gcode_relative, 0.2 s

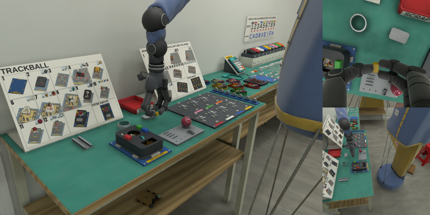R 602 -123 61, 0 0 -100, -15 -99 0, 10, tips 0 -18 158, 15 15 160, -15 15 160. Camera 166 733 483, 40 -83 -38, -90 -44 3

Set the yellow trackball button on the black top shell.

G91 G1 X26.5 Y37.8 Z4.7 A0.4 B-0.2 C-1.9 S0.0
